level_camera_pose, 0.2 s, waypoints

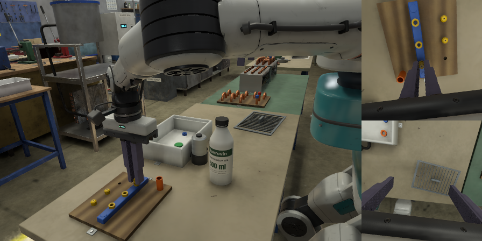R 239 135 927, 0 100 0, 49 0 87, 128. L -133 363 531, -1 100 0, -89 -1 46, 12. Base. Camera 409, -2 37 93, 100 5 0
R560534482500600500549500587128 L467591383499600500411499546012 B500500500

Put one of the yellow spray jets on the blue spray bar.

L467591383500600500411500546022
